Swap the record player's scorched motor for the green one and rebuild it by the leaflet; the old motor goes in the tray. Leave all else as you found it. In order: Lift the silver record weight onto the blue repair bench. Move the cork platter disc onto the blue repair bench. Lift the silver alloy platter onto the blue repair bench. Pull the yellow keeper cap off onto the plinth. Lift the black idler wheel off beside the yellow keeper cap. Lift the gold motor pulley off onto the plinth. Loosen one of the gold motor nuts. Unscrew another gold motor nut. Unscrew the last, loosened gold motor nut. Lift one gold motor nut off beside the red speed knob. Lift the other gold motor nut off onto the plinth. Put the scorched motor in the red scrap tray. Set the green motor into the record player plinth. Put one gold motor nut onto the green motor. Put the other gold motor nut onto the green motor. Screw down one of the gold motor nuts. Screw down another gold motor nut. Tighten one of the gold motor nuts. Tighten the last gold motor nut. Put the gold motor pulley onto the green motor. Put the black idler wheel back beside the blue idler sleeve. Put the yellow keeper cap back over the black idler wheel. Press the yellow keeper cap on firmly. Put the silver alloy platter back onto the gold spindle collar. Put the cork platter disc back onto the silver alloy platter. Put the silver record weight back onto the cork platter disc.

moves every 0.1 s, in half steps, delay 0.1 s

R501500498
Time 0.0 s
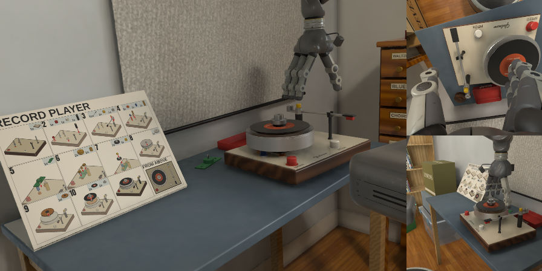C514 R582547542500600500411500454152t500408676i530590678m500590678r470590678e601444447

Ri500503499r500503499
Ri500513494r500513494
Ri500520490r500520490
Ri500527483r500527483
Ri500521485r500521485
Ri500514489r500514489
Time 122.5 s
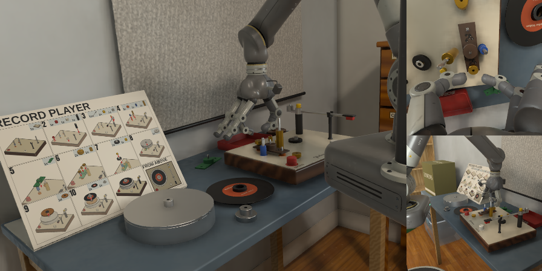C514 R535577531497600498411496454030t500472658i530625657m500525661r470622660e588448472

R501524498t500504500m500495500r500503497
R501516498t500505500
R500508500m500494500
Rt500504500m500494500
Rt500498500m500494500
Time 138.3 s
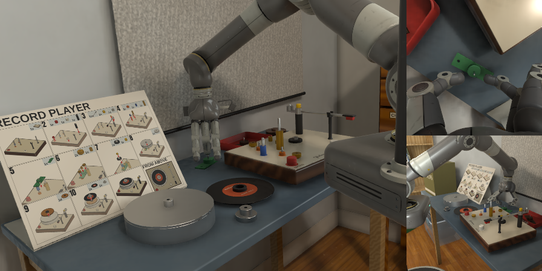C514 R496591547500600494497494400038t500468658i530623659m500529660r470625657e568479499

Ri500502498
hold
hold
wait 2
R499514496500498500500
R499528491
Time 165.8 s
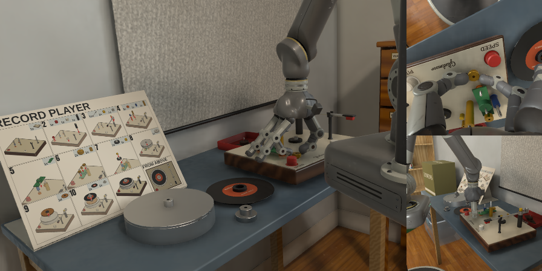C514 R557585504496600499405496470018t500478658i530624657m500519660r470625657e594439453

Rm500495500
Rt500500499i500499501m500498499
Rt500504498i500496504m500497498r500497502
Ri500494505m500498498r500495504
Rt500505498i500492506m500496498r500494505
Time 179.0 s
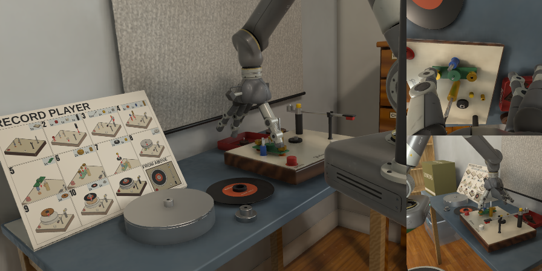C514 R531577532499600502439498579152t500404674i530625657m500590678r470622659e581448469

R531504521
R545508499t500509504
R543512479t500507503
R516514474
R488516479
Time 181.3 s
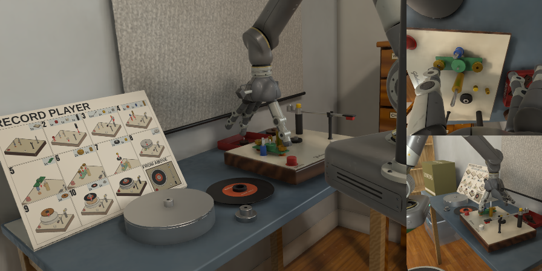C514 R539577529499600502439498579152t500407676i530625657m500590678r470622659e584446465

R451508502
R456500527
R475498540t500512505
R506502536t500512505
R532504522t500511504
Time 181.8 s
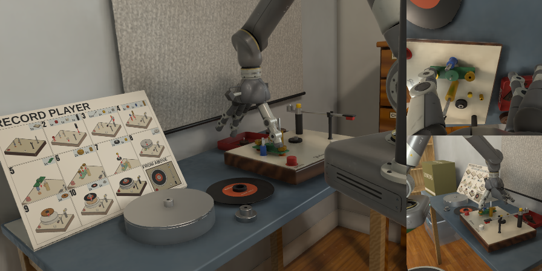C514 R531577533498600502439497579152t500406675i530625657m500590678r470622659e581448469

R545508499
R543514479
R518516472t500503502
R499522474t500496499
R492526480t500490497
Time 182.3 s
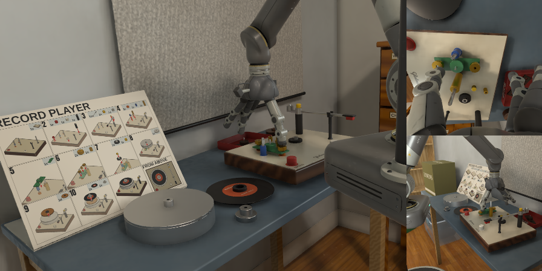C514 R537575532499600502439498579146t500421681i530625657m500590678r470622659e583446467

Rt500487496
Rt500484495
Rt500488495
R501512496
R501510498
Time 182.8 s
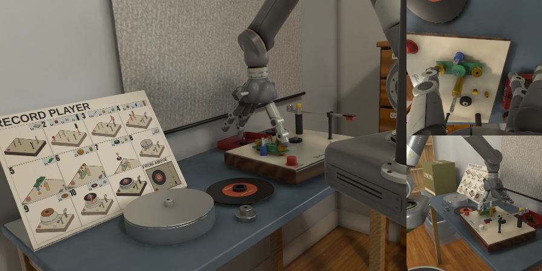C514 R537577530500600501439499579152t500403674i530625657m500591678r470622659e583447467

Rt500502501
Rt500505502
Rt500507503
Rt500509504
Rt500510505
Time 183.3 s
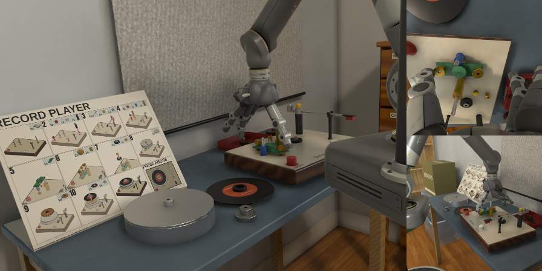C514 R537578529498600503439497579152t500400672i530625657m500591678r470622659e583446466

Rt500511506
Rt500513506
Rt500514506
Rt500515507
hold
Rt500516507
hold
Rt500517507
Rt500517507
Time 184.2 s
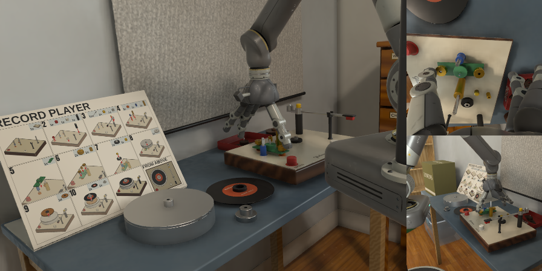C514 R537578529499600502439498579152t500404674i530625657m500591678r470623659e583446466

Rt500518507
Rt500519508
hold
Rt500519508
Rt500520508
R495504507
R495492507t500520507
R492476510
R482464526
R471458541t500503501
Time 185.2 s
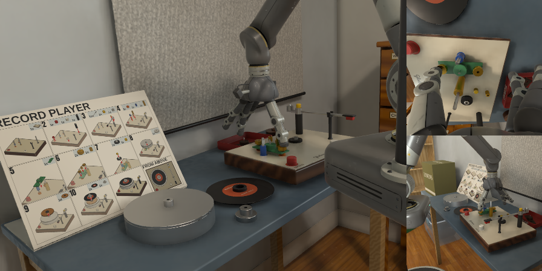C514 R536574530498600503439497579147t500420681i530625657m500591678r470623659e584445464

R457466557t500489497
R449478567t500486495
R453496562t500488495
R464510547
R481522525
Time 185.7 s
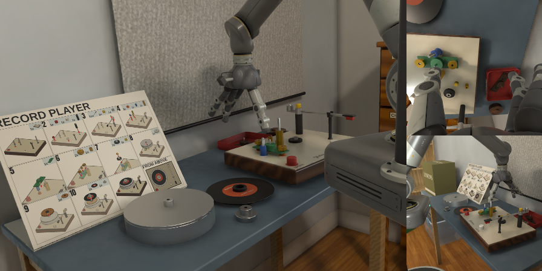C514 R524569547497600504439496579152t500409677i530625657m500591678r470623659e578452475

R495528509
R500518500
R500506500
hold
hold
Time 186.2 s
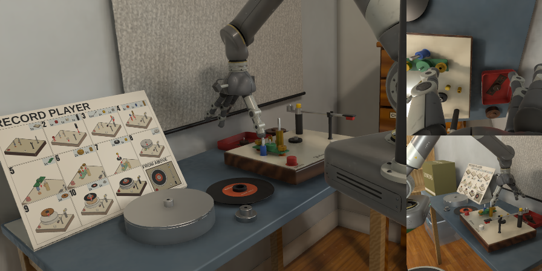C514 R523573548497600504439495579152t500407676i530625657m500591678r470623659e577454477

hold
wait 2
R501520498e503506510
R498536495
R483528494
R470516496
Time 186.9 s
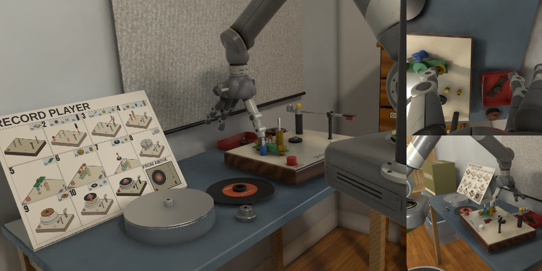C514 R522575548498600503439496579152t500405675i530625657m500591678r470623659e576456479

R469510515t500504502
R480504531t500506503
R505502534t500508504
R531504521t500509505
R543506498t500509505
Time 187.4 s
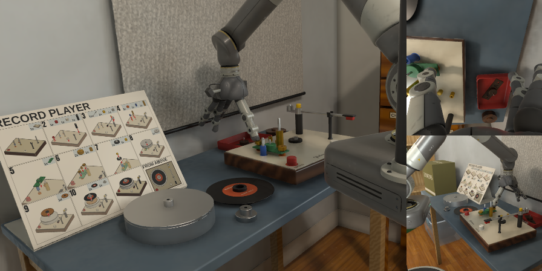C514 R520576552498600502439497579152t500404675i530625657m500591678r470623659e574459482

R542512479t500509504
R523516466
R497518467
R468514482
R450502504t500507502
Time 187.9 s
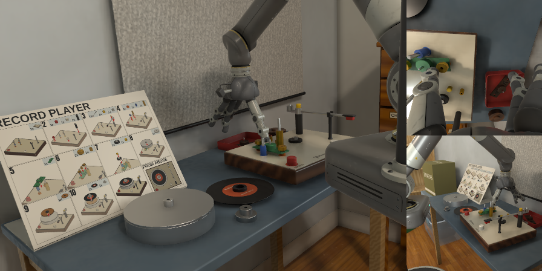C514 R525577546499600502439498579152t500405675i530625657m500591678r470623659e576456479

R455498526t500510504
R476498544t500514505
R509502539t500514505
R534506523
R545510499t500509504
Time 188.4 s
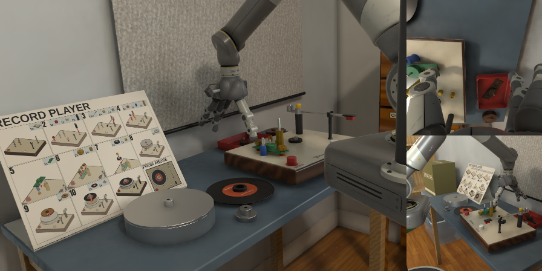C514 R519576552498600502440498580152t500409676i530625657m500591678r470623659e574459482

R543514479
R524518468t500503502
R499520468t500501501
R471518481t500499500
R456516499t500499500
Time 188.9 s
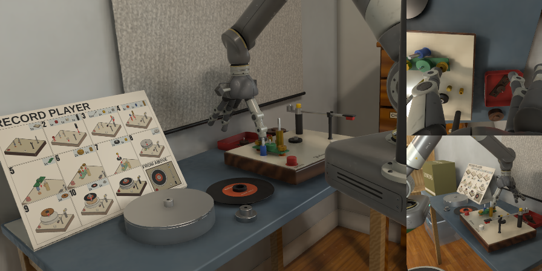C514 R523576546499600501439498579152t500410677i530625657m500591678r470623659e575456479

R460510522t500501501
R477506536t500504502
R505504534
R531504521
R544508501t500508504
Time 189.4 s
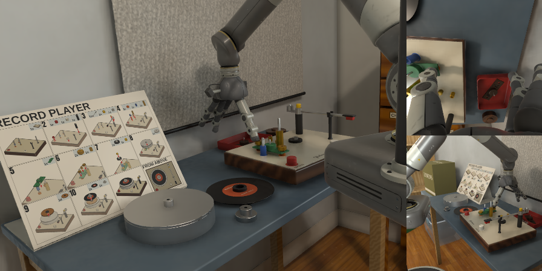C514 R519576552499600502439498579152t500405675i530625657m500591678r470623659e574459482

R543512479t500507503
R522516468
R495518466
R466512482
R449502501
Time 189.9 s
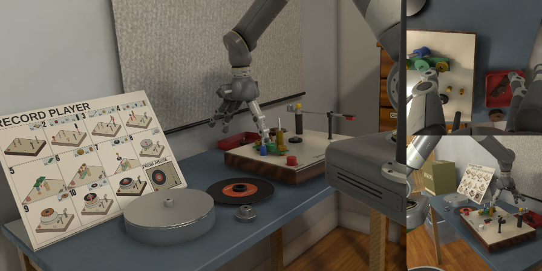C514 R525577546499600502439498579152t500405675i530625657m500591678r470623659e576456479

R455500526t500510504
R475500542t500513506
R509504539t500513506
R532506522t500512505
R545510499t500511504
